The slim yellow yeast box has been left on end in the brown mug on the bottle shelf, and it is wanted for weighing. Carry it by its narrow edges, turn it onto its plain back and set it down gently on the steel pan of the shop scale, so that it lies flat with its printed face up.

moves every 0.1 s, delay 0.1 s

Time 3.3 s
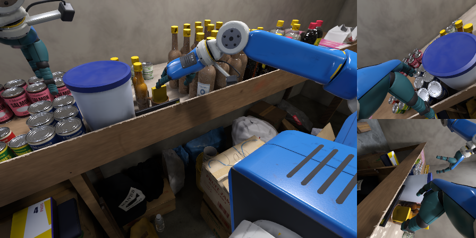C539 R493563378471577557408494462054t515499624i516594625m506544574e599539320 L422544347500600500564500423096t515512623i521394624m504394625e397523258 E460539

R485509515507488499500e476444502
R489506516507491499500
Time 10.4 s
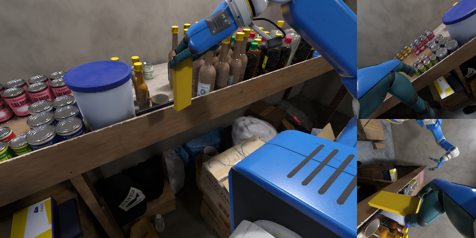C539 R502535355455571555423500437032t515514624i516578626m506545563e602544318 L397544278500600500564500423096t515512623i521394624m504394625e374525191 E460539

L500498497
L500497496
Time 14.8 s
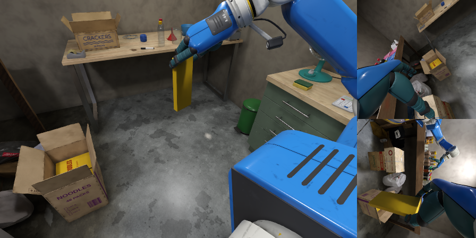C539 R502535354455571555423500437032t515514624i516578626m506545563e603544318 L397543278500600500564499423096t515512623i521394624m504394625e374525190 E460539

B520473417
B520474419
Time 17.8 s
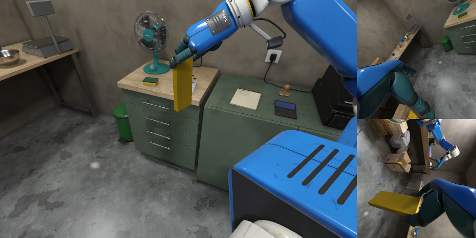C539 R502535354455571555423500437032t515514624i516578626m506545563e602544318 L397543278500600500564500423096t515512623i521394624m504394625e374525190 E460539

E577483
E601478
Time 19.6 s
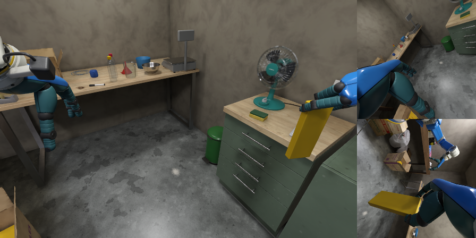C531 R571538330493571571400500491032t515514624i516578626m506545563e634547243 L441546325500600500510500400096t515512623i521394624m504394625e373528265 E494531

B538502506
B543502507
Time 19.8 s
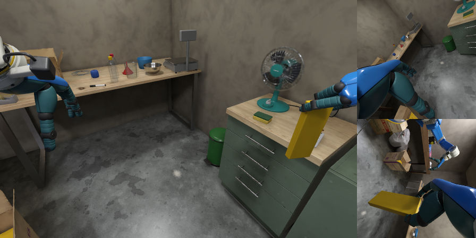C531 R571538330493571570400500491032t515514624i516578626m506545563e634546242 L441546325500600500510500400096t515512623i521394624m504394625e373528264 E494531

B548503508
B553503509
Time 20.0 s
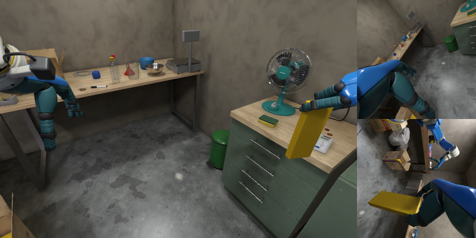C531 R571538330493571570400500491032t515514624i516578626m506545563e634546242 L441546325500600500510500400096t515512623i521394624m504394625e373528264 E494531

B557503510
B560504510
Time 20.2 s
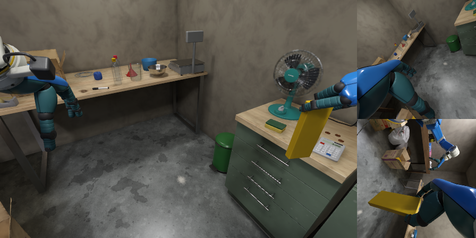C531 R571538330493571570400500491032t515514624i516578626m506545563e634546241 L441546325500600500510500400096t515512623i521394624m504394625e373528263 E494531

B564504511
B568504511
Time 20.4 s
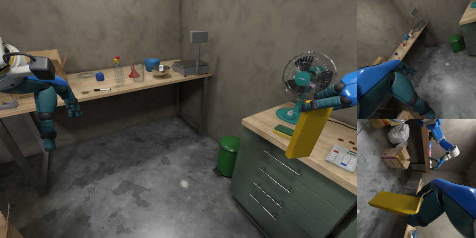C532 R571538330493571570400500491032t515514624i516578626m506545563e634546240 L441546325500600500510500400096t515512623i521394624m504394625e373528263 E494531

B570504512
B571504512
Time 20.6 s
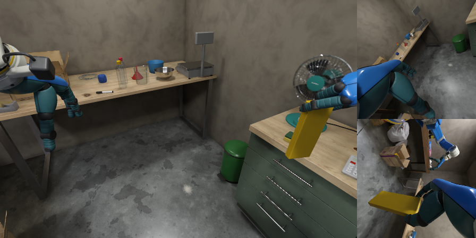C531 R571538330493571571400500491032t515514624i516578626m506545563e633547245 L441546325500600500510500400096t515512623i521394624m504394625e373528266 E494531

B573504512
B574505512
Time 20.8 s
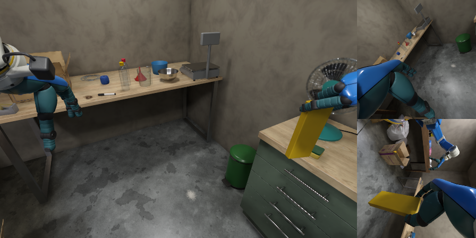C532 R571538330493571570400500491032t515514624i516578626m506545563e633546244 L441546325500600500510500400096t515512623i521394624m504394625e373528265 E494531

B574505512
B574505512
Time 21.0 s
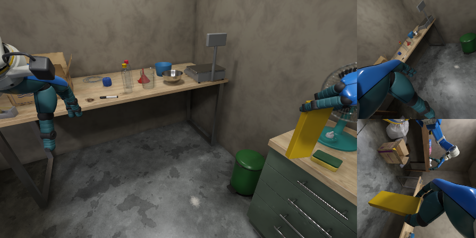C532 R571538330493571570400500491032t515514624i516578626m506545563e633547244 L441546325500600500510500400096t515512623i521394624m504394625e372528265 E494531

B574504513
B572504512
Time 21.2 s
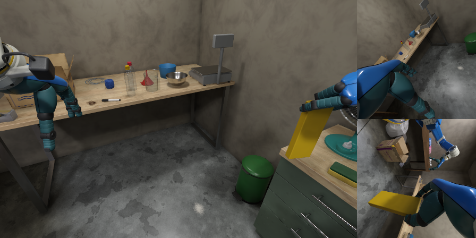C532 R571538330493571570400500491032t515514624i516578626m506545563e634547239 L441546325500600500510500400096t515512623i521394624m504394625e373528262 E494531

B570504512
B569505512
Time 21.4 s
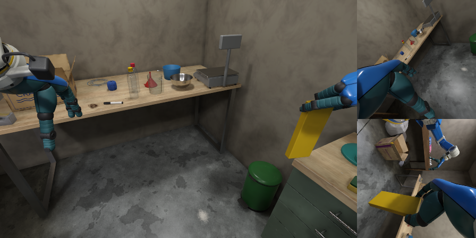C532 R571538330493571570400500491032t515514624i516578626m506545563e634547239 L441546325500600500510500400096t515512623i521394624m504394625e374527261 E494531

B565504511
B562504510
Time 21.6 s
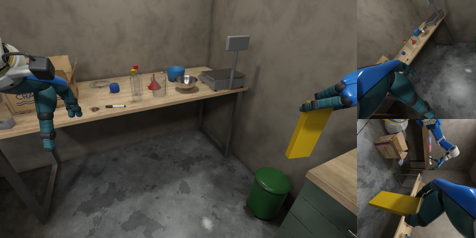C532 R571538330493571570400500491032t515514624i516578626m506545563e634547239 L441546325500600500510500400096t515512623i521394624m504394625e373527262 E494531

B559503510
B555503509
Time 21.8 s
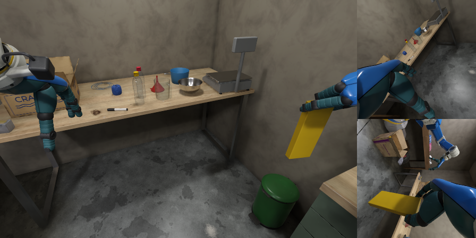C532 R571538330493571570400500491032t515514624i516578626m506545563e634547243 L441546325500600500510500400096t515512623i521394624m504394625e373527265 E494531

B551503508
B546503508
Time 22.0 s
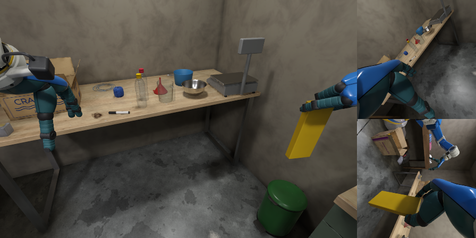C532 R571538330494571570400500491032t515514624i516578626m506545563e634547240 L441546325500600500510500400096t515512623i521394624m504394625e374527262 E494531

B541502507
B535502506
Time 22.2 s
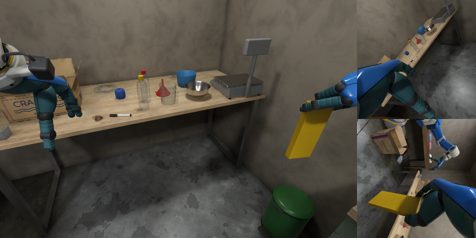C532 R571538330493571570400500491032t515514624i516578626m506545563e634547241 L441546325500600499510499400096t515512623i521394624m504394625e373527263 E494531

B529502505
B524501504
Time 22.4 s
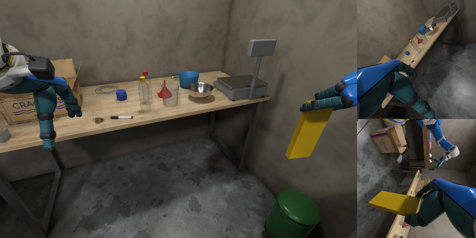C532 R571538330494571570400500491032t515514624i516578626m506545563e634547241 L441546325500600499510499400096t515512623i521394624m504394625e373527263 E494531

B518501503
B512501502
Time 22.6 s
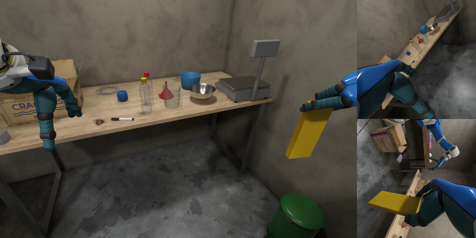C532 R571538330494571570400500491032t515514624i516578626m506545563e634547242 L441546325500600500510500400096t515512623i521394624m504394625e373527264 E494531

hold
B503499500
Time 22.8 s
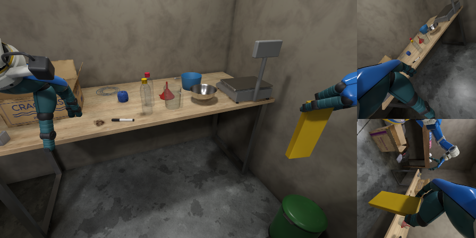C532 R571538330494571570400500491032t515514624i516578626m506545563e634547243 L441546325500600499510499400096t515512623i521394624m504394625e373527264 E494531

B507499501
B513498502
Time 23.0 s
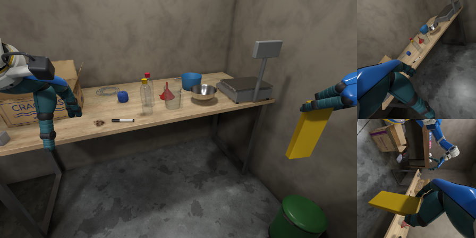C532 R571537330494571570400500491032t515514624i516578626m506545563e634547244 L441546325500600500510500400096t515512623i521394624m504394625e373528265 E494531

B519498502
B525497503
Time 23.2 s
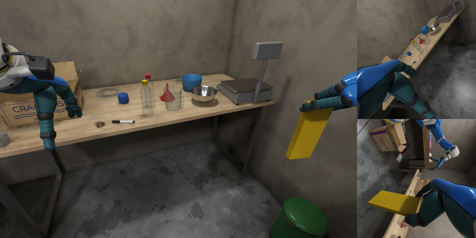C531 R571537330493570571400500491032t515514624i516578626m506545563e634547244 L441546325500600500510500400096t515512623i521394624m504394625e373528266 E494531

B531497504
B537496504
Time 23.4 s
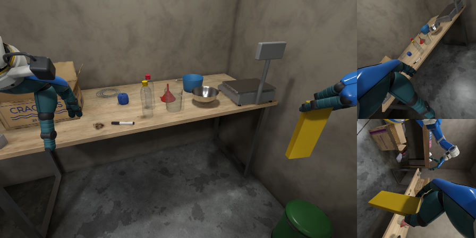C532 R571538330494571570400500491032t515514624i516578626m506545563e634546242 L441546325500600500510500400096t515512623i521394624m504394625e373528264 E494531

B541495505
B546494506
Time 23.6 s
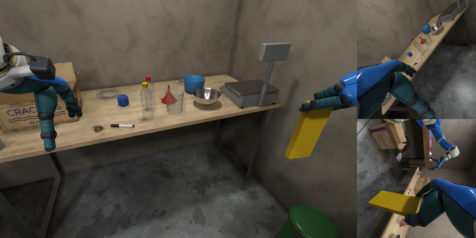C531 R571538330494571570400500491032t515514624i516578626m506545563e634546244 L441546325500600500510500400096t515512623i521394624m504394625e373528266 E494531

B551494506
B556494506
